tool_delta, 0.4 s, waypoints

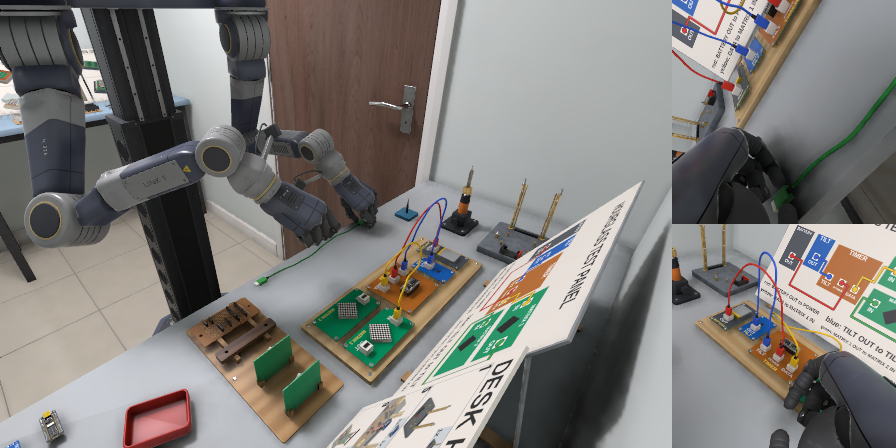R -36 380 575, 15 92 36, 92 0 -39, 10, tips 18 29 106, 18 65 108, 7 43 74, -10 40 66, -22 39 59. L 75 493 797, 24 94 24, -71 0 71, 7, tips 17 -31 106, 18 -63 108, 6 -43 74, -10 -40 66, -22 -39 60. Base. Camera 491, 1 53 85, 100 -1 0

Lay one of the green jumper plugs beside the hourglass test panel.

R500500500500500500501t500500500i500501500m500500500r500500500l500500500 L501501501500500500493t500496500i500504500m500500500r500500500l500500500 B500500500
